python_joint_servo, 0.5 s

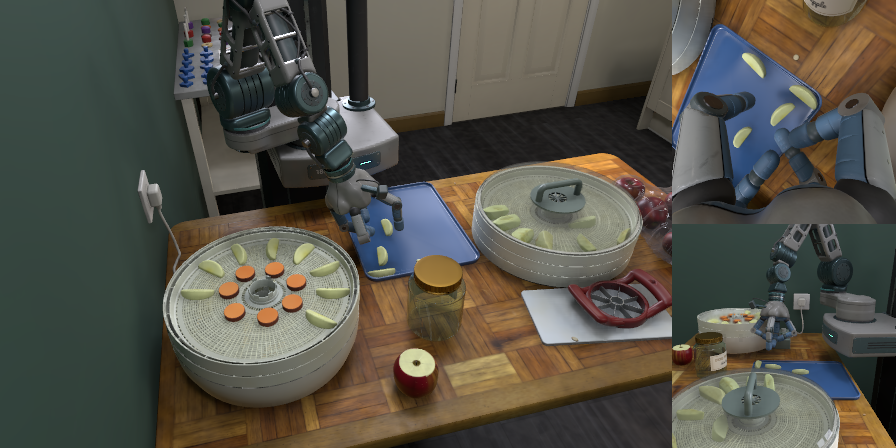R joints 77 -96 20 137 -16 12 131, 369 30 80, 9 32 -94, -27 -90 -33, 40, tips 0 -62 158, 21 0 125, 0 -4 147, -21 0 125. Torso joints 584. Base. Camera 1193 -274 772, -77 21 -60, 30 95 -5
arm.servo_j([1.336, -1.680, 0.341, 2.384, -0.275, 0.207, 2.290])
arm.gripper.move(0.040)
arm.move_thumb(0.000, -0.062, 0.158)
arm.move_index(0.021, 0.000, 0.125)
arm.move_middle(0.000, -0.004, 0.147)
arm.move_ring(-0.021, 0.000, 0.125)
torso.move(0.584)
base.move(0.000, 0.000, 0.000)

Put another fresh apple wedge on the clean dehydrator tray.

arm.servo_j([1.347, -1.725, 0.500, 2.368, -0.266, 0.055, 2.285])
arm.move_index(0.020, 0.000, 0.124)
arm.move_ring(-0.020, 0.000, 0.124)
